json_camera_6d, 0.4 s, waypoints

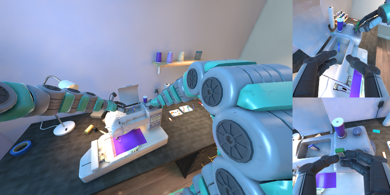R 31 60 730, -40 28 87, 90 -8 43, 6, tips 0 -13 130, 12 16 131, -12 4 129. L -146 71 664, 59 20 78, 68 39 -62, 22, tips 0 20 145, 12 -19 146, -12 -19 146. Camera 763, 0 -85 -53
{"right": {"position": [0.031, 0.060, 0.730], "rotation": [-0.190, -0.957, 0.220, 0.897, -0.079, 0.434], "gripper": 0.006, "thumb": [0.000, -0.013, 0.130], "index": [0.012, 0.016, 0.131], "middle": [-0.012, 0.004, 0.129]}, "left": {"position": [-0.146, 0.071, 0.664], "rotation": [0.430, -0.898, -0.090, 0.684, 0.390, -0.616], "gripper": 0.022, "thumb": [0.000, 0.020, 0.145], "index": [0.012, -0.019, 0.146], "middle": [-0.012, -0.019, 0.146]}}

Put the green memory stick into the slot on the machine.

{"right": {"position": [0.031, 0.062, 0.731], "rotation": [-0.196, -0.955, 0.221, 0.899, -0.085, 0.430], "gripper": 0.000, "thumb": [0.000, -0.008, 0.127], "index": [0.012, 0.010, 0.128], "middle": [-0.012, 0.004, 0.129]}, "left": {"position": [-0.147, 0.070, 0.664], "rotation": [0.430, -0.898, -0.090, 0.684, 0.390, -0.616], "gripper": 0.023, "thumb": [0.000, 0.020, 0.145], "index": [0.012, -0.019, 0.146], "middle": [-0.012, -0.020, 0.147]}}
